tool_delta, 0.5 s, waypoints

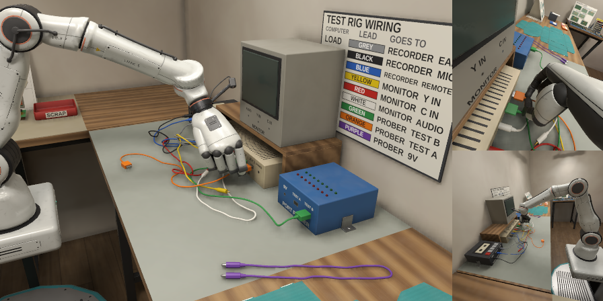R 29 488 958, 26 95 15, 35 5 -94, 0, tips 22 56 155, 27 75 157, 9 63 90, -15 61 80, -31 59 73. Base. Camera 519, 0 40 92, 100 0 0

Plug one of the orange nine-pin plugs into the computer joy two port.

R504500501503500503500t504509495i501491495m500500500r500500500l501500500 B500500500
